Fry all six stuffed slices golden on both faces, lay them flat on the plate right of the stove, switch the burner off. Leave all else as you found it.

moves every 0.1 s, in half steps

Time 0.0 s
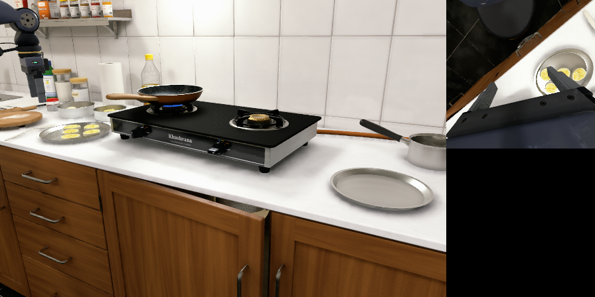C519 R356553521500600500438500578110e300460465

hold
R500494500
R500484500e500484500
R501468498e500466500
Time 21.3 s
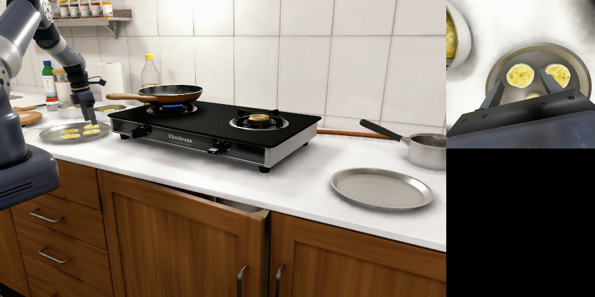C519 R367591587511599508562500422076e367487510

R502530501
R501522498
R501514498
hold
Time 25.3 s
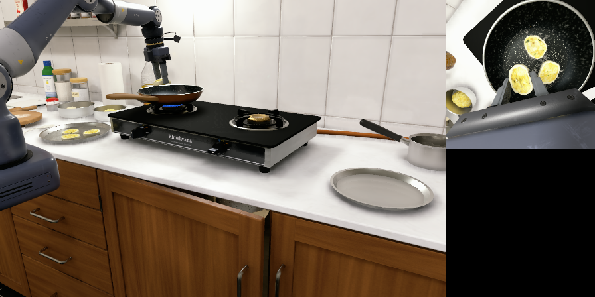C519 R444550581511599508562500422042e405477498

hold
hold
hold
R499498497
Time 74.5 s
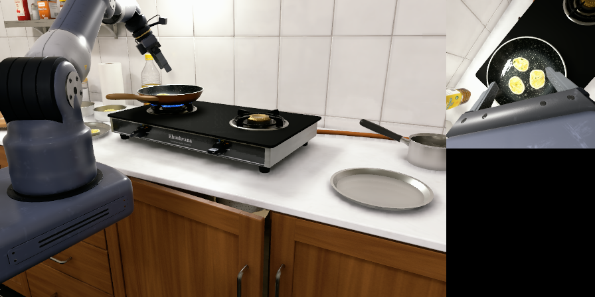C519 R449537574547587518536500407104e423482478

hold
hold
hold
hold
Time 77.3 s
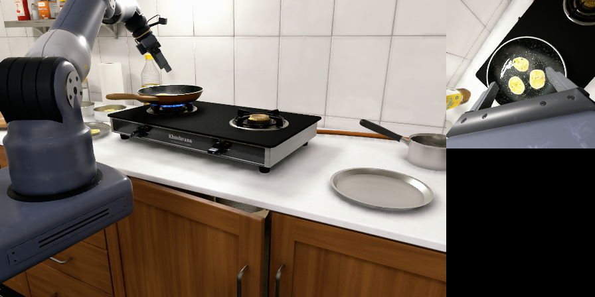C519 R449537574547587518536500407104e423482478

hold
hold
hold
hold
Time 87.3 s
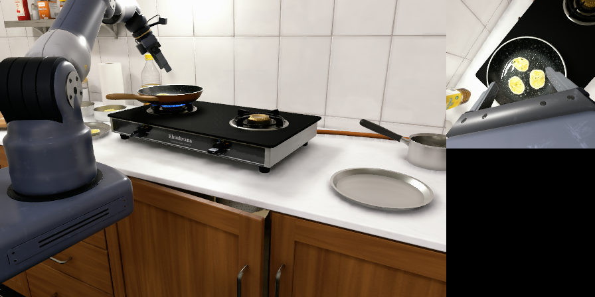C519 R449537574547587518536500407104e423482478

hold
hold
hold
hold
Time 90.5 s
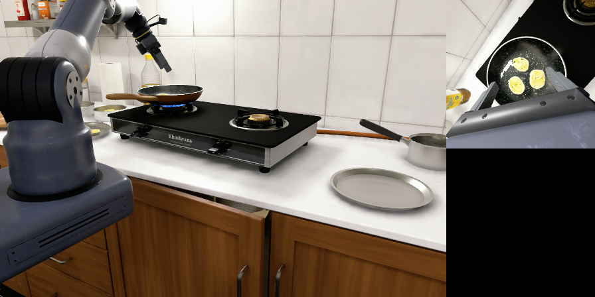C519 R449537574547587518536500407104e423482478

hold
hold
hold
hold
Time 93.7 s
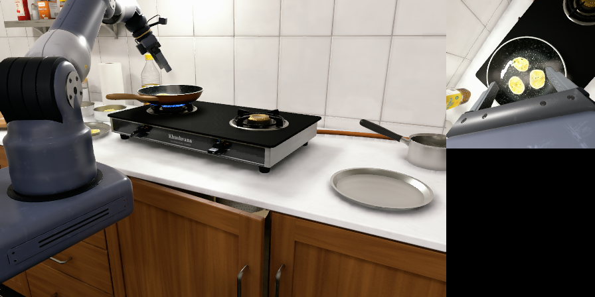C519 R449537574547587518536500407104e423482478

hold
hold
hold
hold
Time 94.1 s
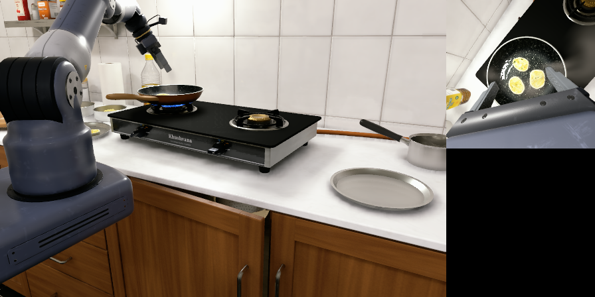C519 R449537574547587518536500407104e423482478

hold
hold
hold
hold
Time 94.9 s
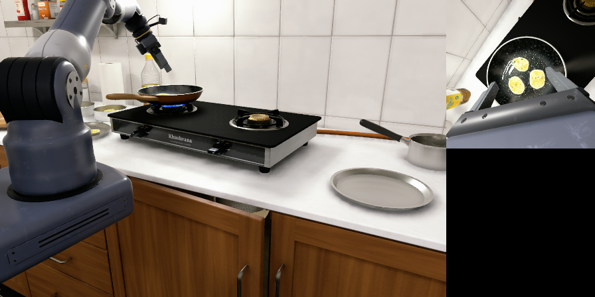C519 R449537574547587518536500407104e423482478

hold
hold
hold
hold
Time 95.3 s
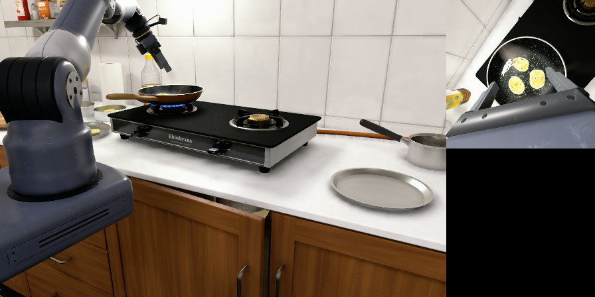C519 R449537574547587518536500407104e423482478

hold
hold
hold
hold
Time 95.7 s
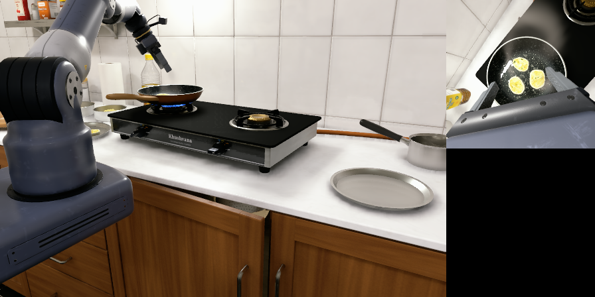C519 R449537574547587518536500407104e423482478

hold
hold
hold
hold
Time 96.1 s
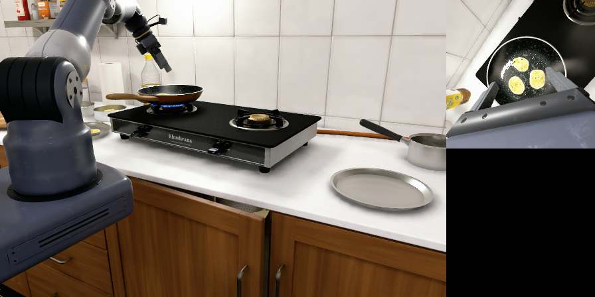C519 R449537574547587518536500407104e423482478

hold
hold
hold
hold
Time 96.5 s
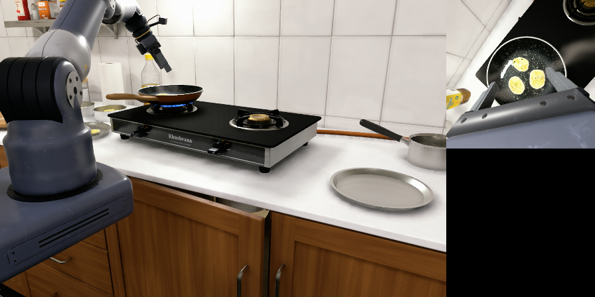C519 R449537574547587518536500407104e423482478

hold
hold
hold
hold
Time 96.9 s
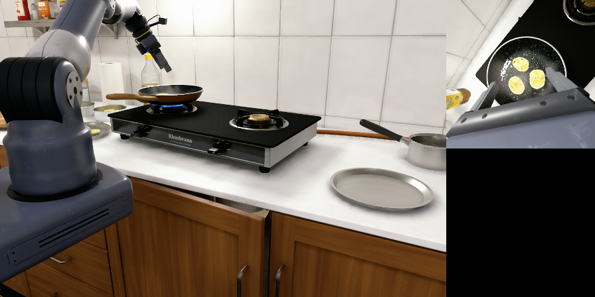C519 R449537574547587518536500407104e423482478

hold
hold
hold
hold
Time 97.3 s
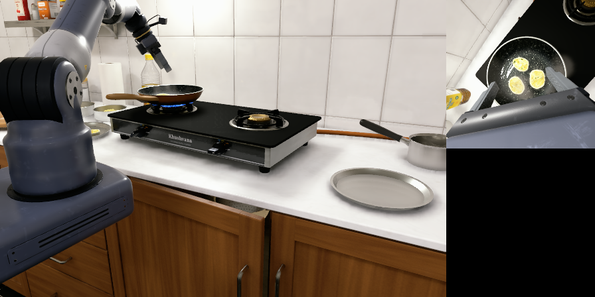C519 R449537574547587518536500407104e423482478

hold
hold
hold
hold
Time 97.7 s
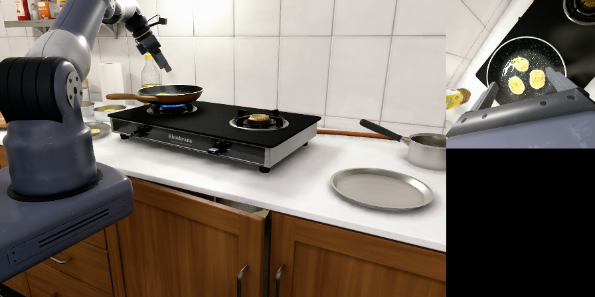C519 R449537574547587518536500407104e423482478

hold
hold
hold
hold
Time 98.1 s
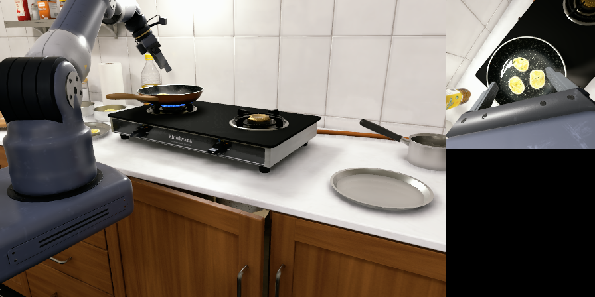C519 R449537574547587518536500407104e423482478

hold
hold
hold
hold
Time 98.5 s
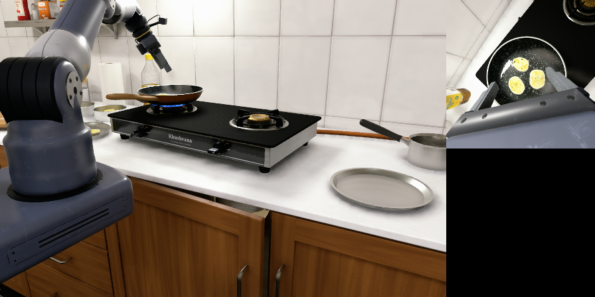C519 R449537574547587518536500407104e423482478

hold
hold
hold
hold
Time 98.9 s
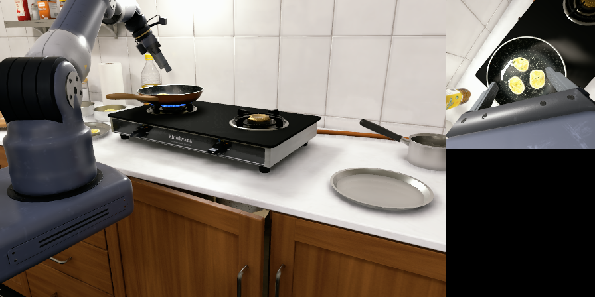C519 R449537574547587518536500407104e423482478

hold
hold
hold
hold
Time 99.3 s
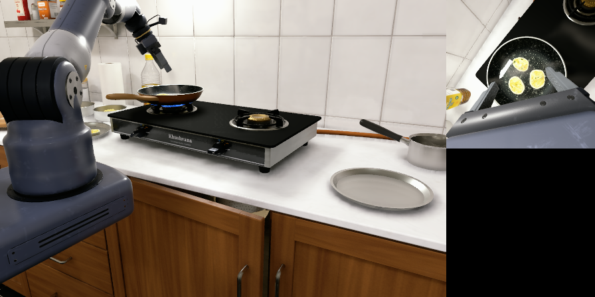C519 R449537574547587518536500407104e423482478

hold
hold
hold
hold
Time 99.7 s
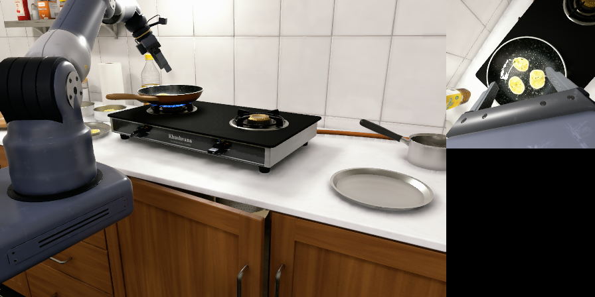C519 R449537574547587518536500407104e423482478

hold
hold
hold
hold
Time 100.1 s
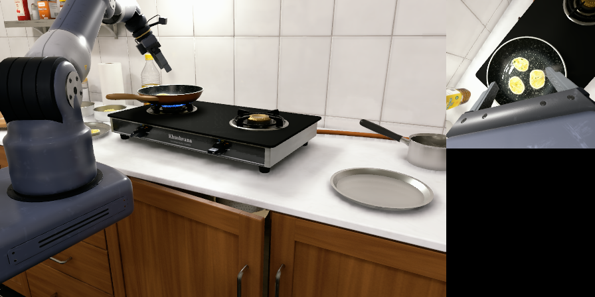C519 R449537574547587518536500407104e423482478

hold
hold
hold
hold
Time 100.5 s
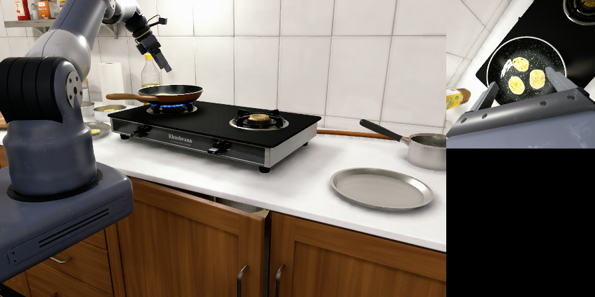C519 R449537574547587518536500407104e423482478

hold
hold
hold
hold
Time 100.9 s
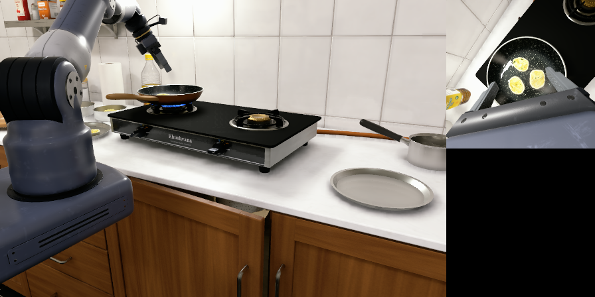C519 R449537574547587518536500407104e423482478

hold
hold
hold
hold
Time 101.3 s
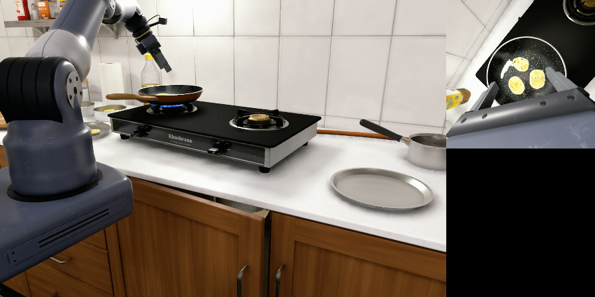C519 R449537574547587518536500407104e423482478

hold
hold
hold
hold
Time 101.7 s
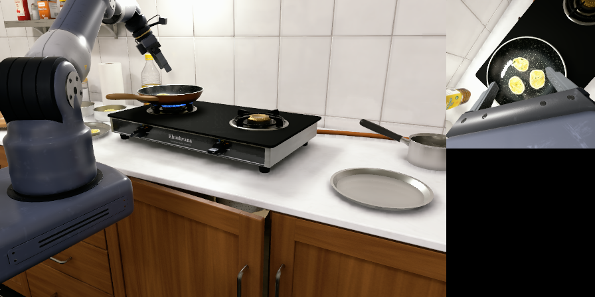C519 R449537574547587518536500407104e423482478

hold
hold
hold
hold
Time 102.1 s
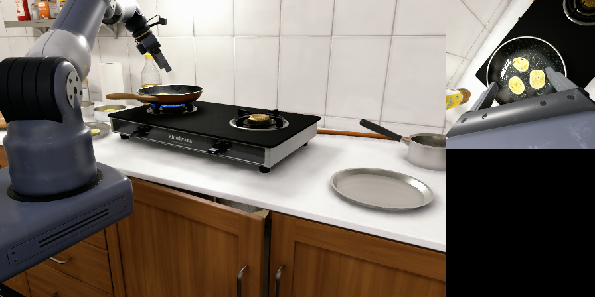C519 R449537574547587518536500407104e423482478

hold
hold
hold
hold
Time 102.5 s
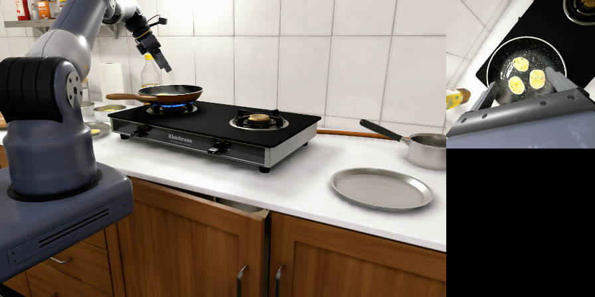C519 R449537574547587518536500407104e423482478

hold
hold
hold
hold
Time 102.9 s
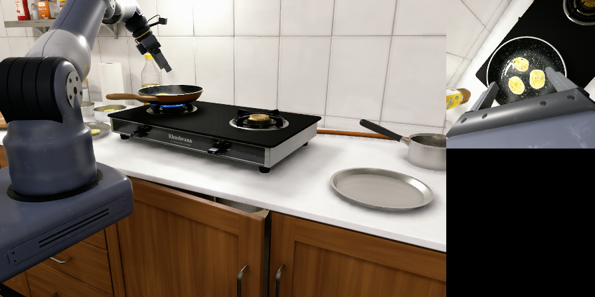C519 R449537574547587518536500407104e423482478

hold
hold
hold
hold
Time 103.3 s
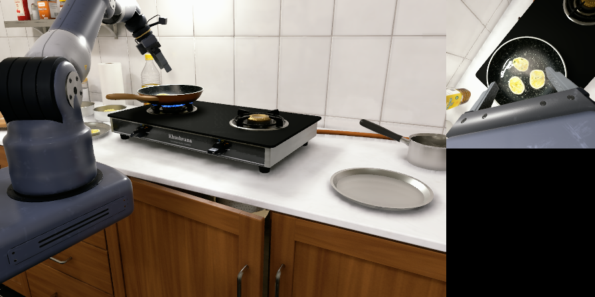C519 R449537574547587518536500407104e423482478

hold
hold
hold
hold
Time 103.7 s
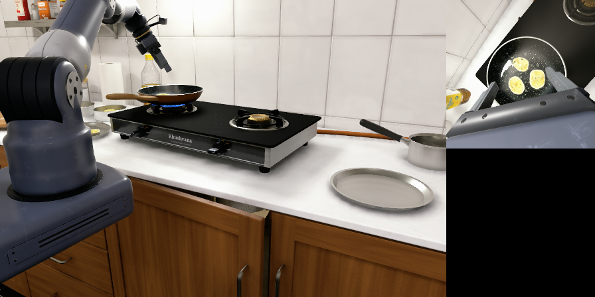C519 R449537574547587518536500407104e423482478

hold
hold
hold
hold
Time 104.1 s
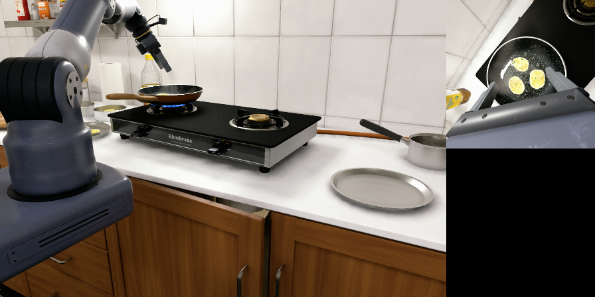C519 R449537574547587518536500407104e423482478

hold
hold
hold
hold
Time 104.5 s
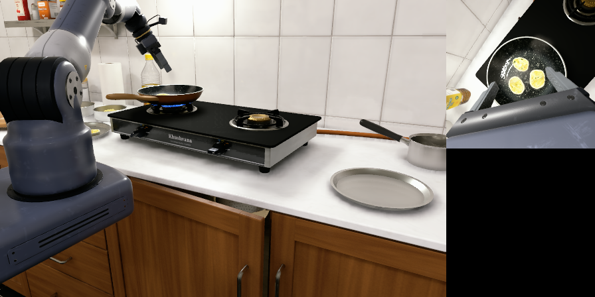C519 R449537574547587518536500407104e423482478

hold
hold
hold
hold
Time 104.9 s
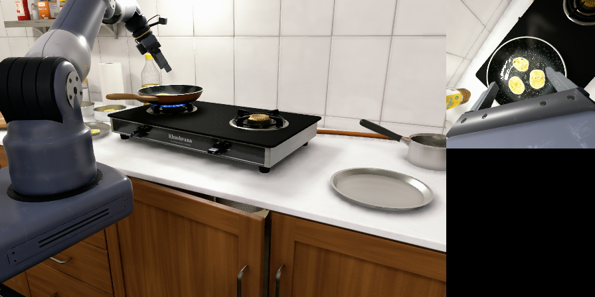C519 R449537574547587518536500407104e423482478

hold
hold
hold
hold
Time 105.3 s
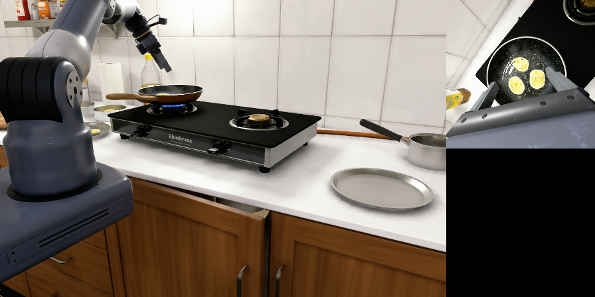C519 R449537574547587518536500407104e423482478

hold
hold
hold
hold
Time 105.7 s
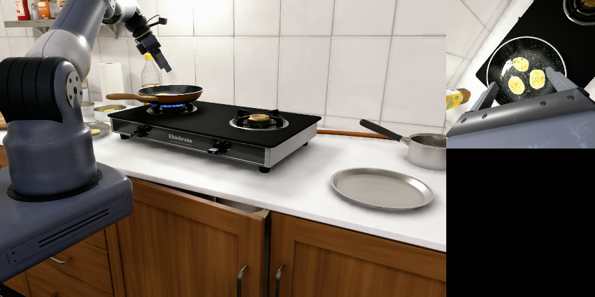C519 R449537574547587518536500407104e423482478

hold
hold
hold
hold
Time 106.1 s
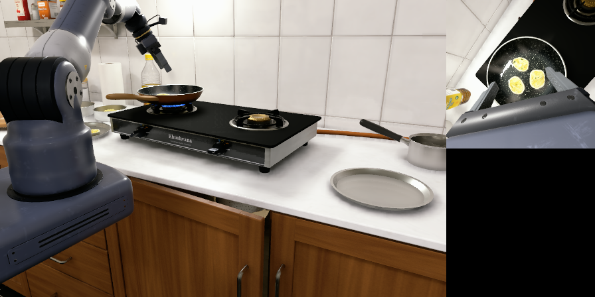C519 R449537574547587518536500407104e423482478

hold
hold
hold
hold
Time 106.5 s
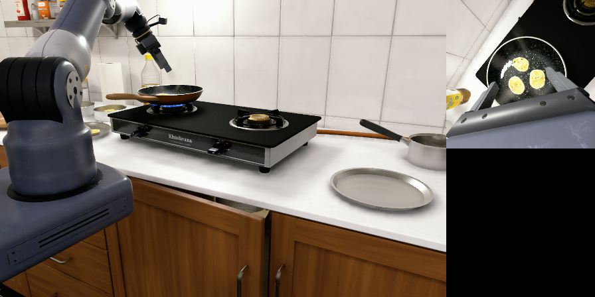C519 R449537574547587518536500407104e423482478

hold
hold
hold
hold
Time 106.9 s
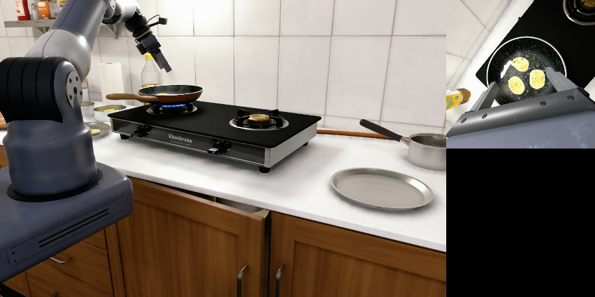C519 R449537574547587518536500407104e423482478

hold
hold
hold
hold
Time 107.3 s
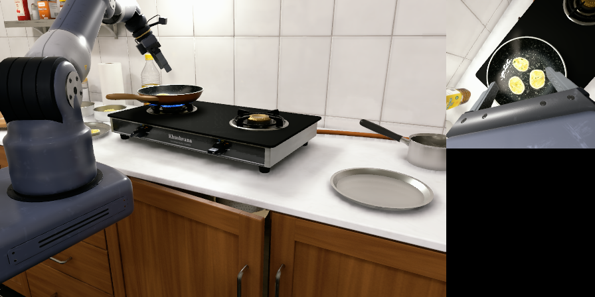C519 R449537574547587518536500407104e423482478

hold
hold
hold
hold
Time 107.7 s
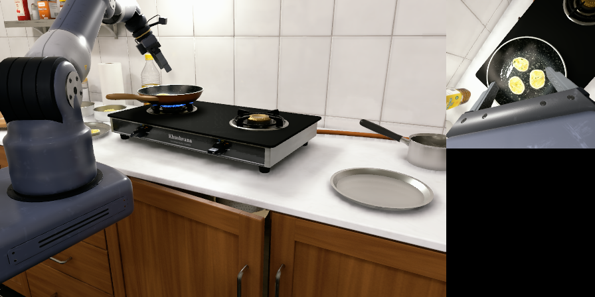C519 R449537574547587518536500407104e423482478

hold
hold
hold
hold
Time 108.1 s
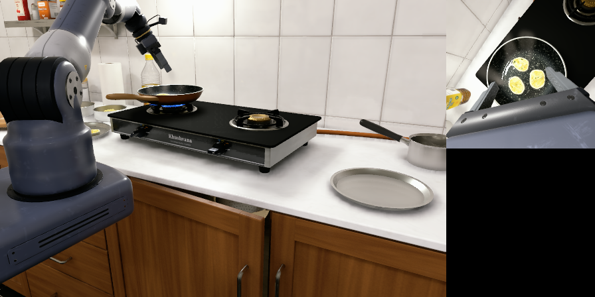C519 R449537574547587518536500407104e423482478

hold
hold
hold
hold
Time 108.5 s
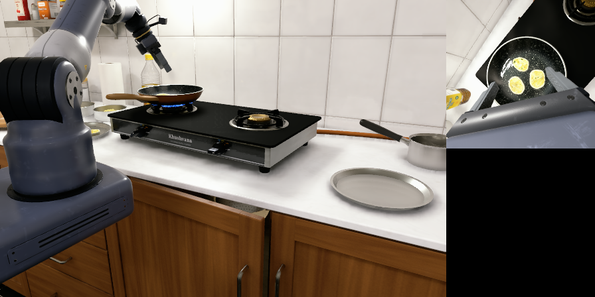C519 R449537574547587518536500407104e423482478

hold
hold
hold
hold
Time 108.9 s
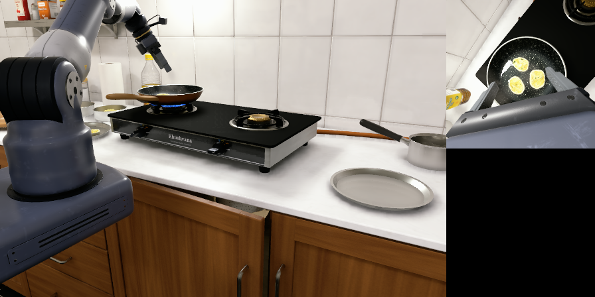C519 R449537574547587518536500407104e423482478

hold
hold
hold
hold
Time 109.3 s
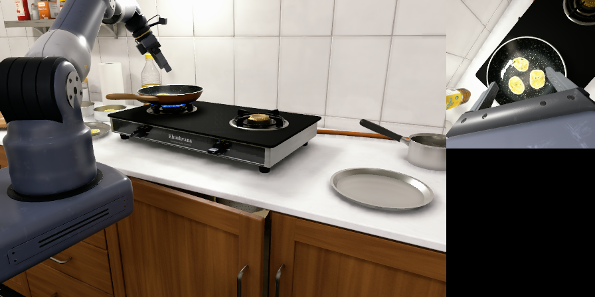C519 R449537574547587518536500407104e423482478

hold
hold
hold
hold
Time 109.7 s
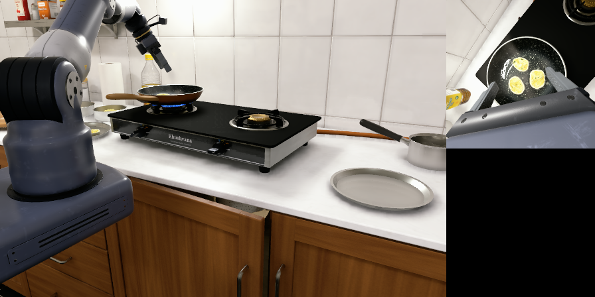C519 R449537574547587518536500407104e423482478

hold
hold
hold
hold
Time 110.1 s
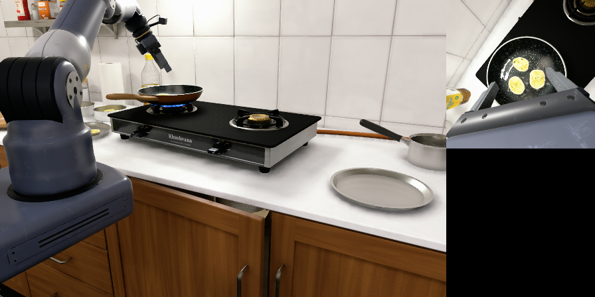C519 R449537574547587518536500407104e423482478

hold
hold
hold
hold
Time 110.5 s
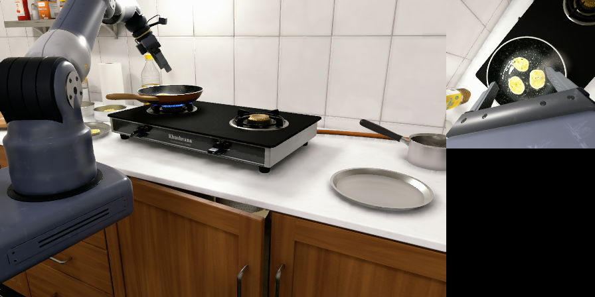C519 R449537574547587518536500407104e423482478

hold
hold
hold
hold
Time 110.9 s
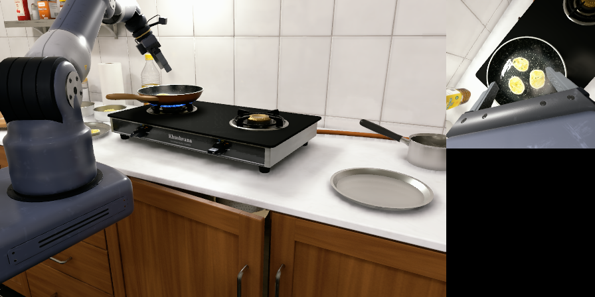C519 R449537574547587518536500407104e423482478

hold
hold
hold
hold
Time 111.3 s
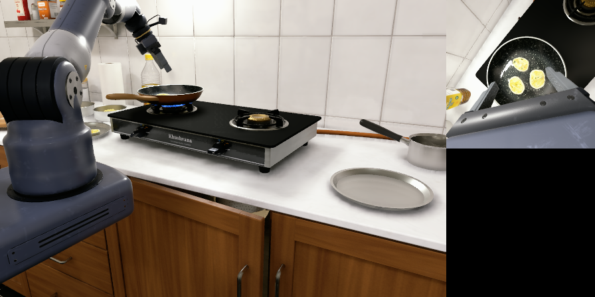C519 R449537574547587518536500407104e423482478

hold
hold
hold
hold
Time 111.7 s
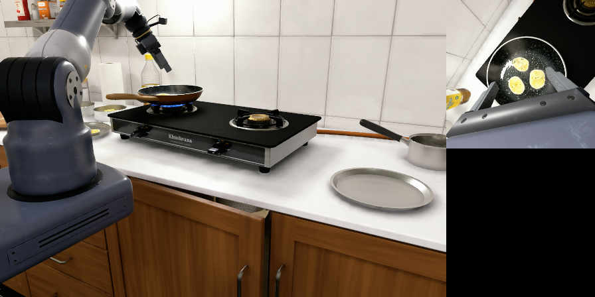C519 R449537574547587518536500407104e423482478

hold
hold
hold
hold
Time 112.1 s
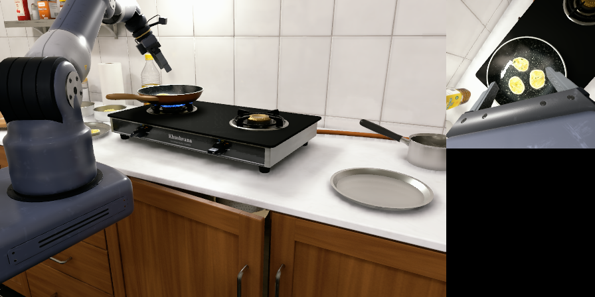C519 R449537574547587518536500407104e423482478

hold
hold
hold
hold
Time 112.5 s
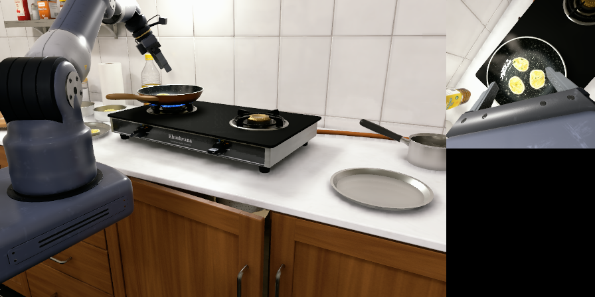C519 R449537574547587518536500407104e423482478

hold
hold
hold
hold
